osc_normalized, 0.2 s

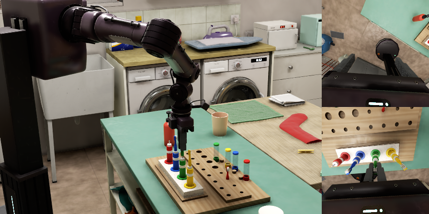R 310 -396 175, 0 0 -100, -42 -91 0, 8. L 368 299 534, 0 0 -100, 0 -100 0, 110. Base. Camera -718 -1385 809, 65 69 -32, 72 -69 -3

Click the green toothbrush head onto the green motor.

[-0.004, -0.001, -0.053, 0.000, 0.000, 0.000, 0.99, -0.003, 0.002, 0.000, 0.000, 0.000, 0.000, -1.00, 0.000, 0.000, 0.000]
